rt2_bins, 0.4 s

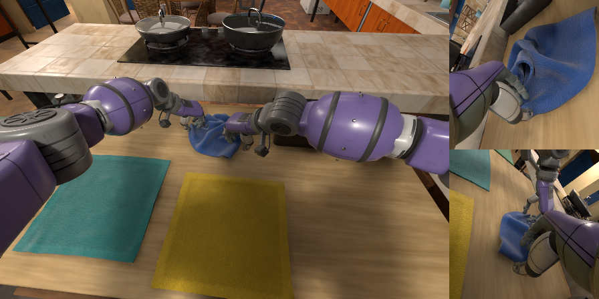R 572 -40 872, 21 -5 -98, 60 80 9, 34, tips 15 22 125, 21 71 125, 4 71 125, -13 71 122. L 705 116 818, 22 11 -97, -46 89 0, 16, tips 15 -31 124, 21 -64 125, 4 -60 125, -13 -61 121. Base. Head 0 49. Camera 166 0 1306, 66 0 -75, 0 -100 0

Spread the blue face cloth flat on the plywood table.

0 128 128 128 128 128 128 166 128 128 128 128 128 128 128 128 128 128 128 128 129 126 128 128 128 128 248 128 124 128 128 131 128 128 133 128 128 133 128 128 128 128 128 128
